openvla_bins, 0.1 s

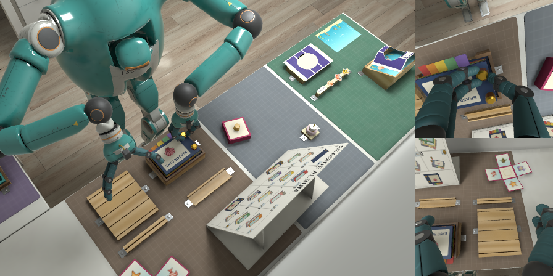R -208 122 1094, 34 83 44, -76 52 -38, 126, tips 0 -93 133, 12 92 135, -12 91 135. L -81 -13 1317, -7 49 87, 93 -29 24, 9, tips 0 13 144, 12 -16 146, -12 -10 144. Base. Camera 2016, 6 -49 -87

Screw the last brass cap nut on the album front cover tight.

128 128 128 128 128 128 255 128 128 128 128 128 128 128 128 128 128 128 128 125 147 163 1 128 128 128 128 128 128 128 128 128 128 128 128
